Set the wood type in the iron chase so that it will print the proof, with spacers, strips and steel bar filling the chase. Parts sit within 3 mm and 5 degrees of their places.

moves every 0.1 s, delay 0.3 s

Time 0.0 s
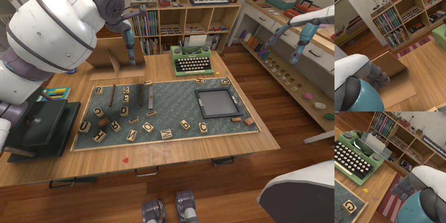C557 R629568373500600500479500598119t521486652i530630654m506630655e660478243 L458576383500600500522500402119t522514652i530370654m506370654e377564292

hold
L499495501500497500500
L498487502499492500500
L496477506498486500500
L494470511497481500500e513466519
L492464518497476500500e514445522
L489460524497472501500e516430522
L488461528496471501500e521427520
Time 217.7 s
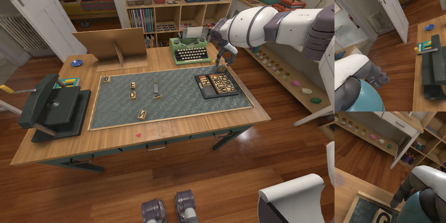C557 R606626435500600500600500499037t522519653i521598655m509554593e613534332 L351543254500600500566500425119t522514652i530370654m506370654e352551140

hold
R500503500
hold
R500500500
hold
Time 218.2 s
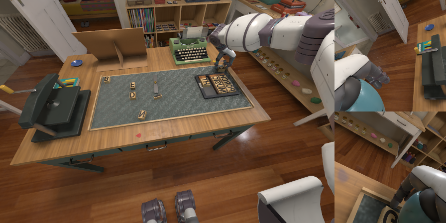C557 R606632435500600500600500499038t521518653i521598655m509554593e612537332 L351543254500600500566500425119t522514652i530370654m506370654e352551139

Rt500504500i500496500
Rt500505500i500495500
Ri500495500
Rt500504500i500495500
Rt500504500i500495500
Rt500504500i500494500
Rt500501500i500497500
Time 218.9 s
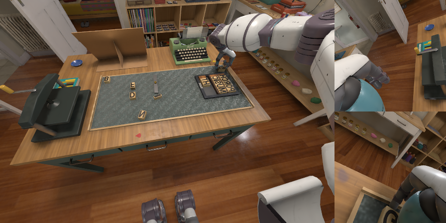C557 R606632435500600500600500499031t521522653i522593655m509554593e612537332 L351543254500600500566500425119t522514652i530370654m506370654e352551139

Rt501505499i501494499m500500498
Rt501510498i501490498m500499496
Rt501512498i501489498
R500498500t501513498i502488498m500500496
R500495500m500500496
R500488500m500500496
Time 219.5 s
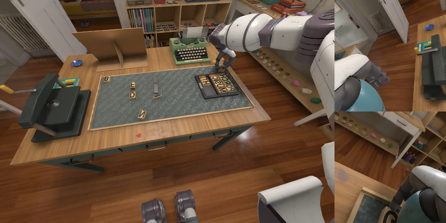C557 R606632435500600500600500499027t521524653i522590655m509554590e612537332 L351543254500600500566500425119t522514652i530370654m506370654e352551139

R500480500m500500496e503488499
R498477498500497500500e507483496
R496480495500491500500m500500496
R493485490500483500500
R491490486499475500500
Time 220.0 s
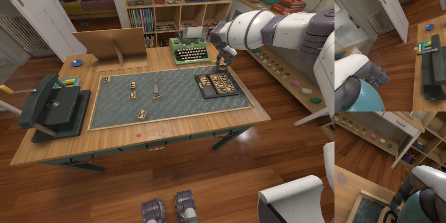C557 R606626435500600500600500499027t521524653i522590655m509554584e614532331 L351543254500600500566500425119t522514652i530370654m506370654e352551139

R488492482500468500500m500501498
R486495479500463500500e541489469 Le500500499
R485497477500460501500e542491466
R483498477500458501500e541495464
R483498477500458501500e539500464
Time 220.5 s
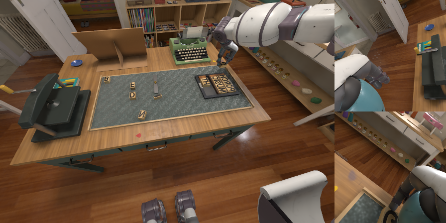C557 R601620429501600500592499539027t521524653i522590655m509555580e629526320 L351543254500600500566500425119t522514652i530370654m506370654e352551139

R483499478500458502500e536503465
R484500478499459502500e532505466
R485499478500459502500e529506467
R484500477500458502500e525510469
R484500477500458502500e521511473
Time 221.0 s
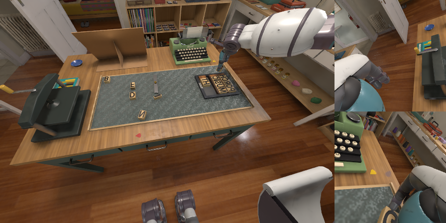C557 R592619417501600500543500590027t521524653i522590655m509555579e647526304 L351543254500600500566500425119t522514652i530370654m506370654e352551139

R485500479500460502500e516507479
R487499482500463502500
R487500483500466502500
R488501483499467501500
R488501483499468501500
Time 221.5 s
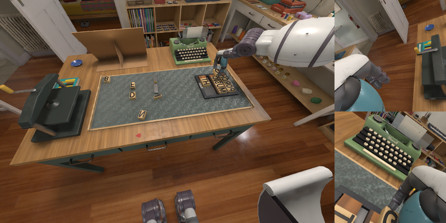C557 R584618406501600500473500596027t521524653i522590655m509555579e656529292 L351543254500600500566500425119t522514652i530370654m506370654e352551139

R488501483499467501500
R487501482499466501500
R486502482499464501500
R484502481499462501500
R483503480498460501500
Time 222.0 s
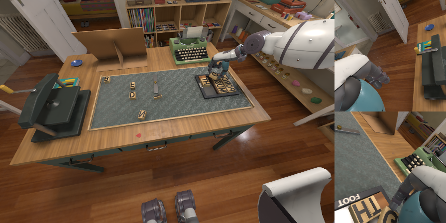C557 R578619397501600501425500566027t521524653i522590655m509555579e657532291 L351543254500600500566500425119t522514652i530370654m506370654e352551139

R485503481498462501500
R487504483498467501500
R490506487499475500500
R493507491499482500500e489501514
R496505495499490500500
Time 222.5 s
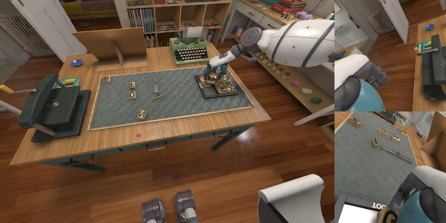C557 R570620387500600501400500506027t521524653i522590655m509555579e652536298 L351543254500600500566500425119t522514652i530370654m506370654e352551139

hold
hold
hold
R501504499499501500500
R502508498500502500500t502512499i501488498m500501499
